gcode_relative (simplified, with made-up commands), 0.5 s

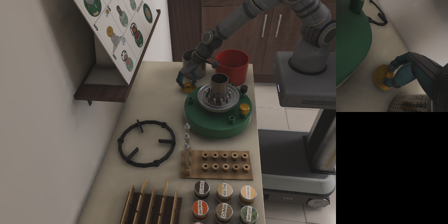R 549 119 27, 0 0 -100, 94 35 0, 30, tips 13 18 104, 20 60 105, 5 60 105. Base. Camera 427 1001 775, 17 -68 -71, -98 -16 -9

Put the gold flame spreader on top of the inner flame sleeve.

G91 G1 X-0.9 Y-1.6 Z-1.7 A0.0 B0.0 C0.0 S17.5
M100 (thumb) 0.0 5.9 0.4
M100 (index) -0.1 -7.3 0.0
M100 (middle) -0.1 -7.5 -0.1
